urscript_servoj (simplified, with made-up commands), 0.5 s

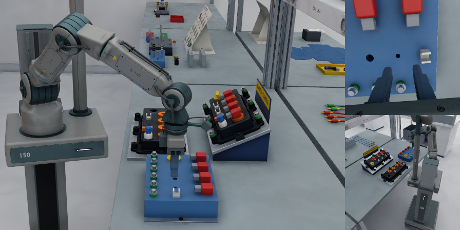R joints -15 46 34 81 -27 61 -21, 540 351 124, 0 0 -100, 97 -25 0, 30. Torso joints 556. Base. Camera 1747 -28 780, -89 27 -36, 28 96 3
servoj([-0.2686, 0.8037, 0.5925, 1.4178, -0.4731, 1.0672, -0.3696])
rq_move(185)
set_torso([0.556])
set_base([0.000, 0.000, 0.0000])

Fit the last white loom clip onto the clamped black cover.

servoj([-0.2717, 0.8938, 0.5699, 1.2681, -0.4868, 1.1143, -0.4359])
set_base([0.000, 0.000, 0.0002])
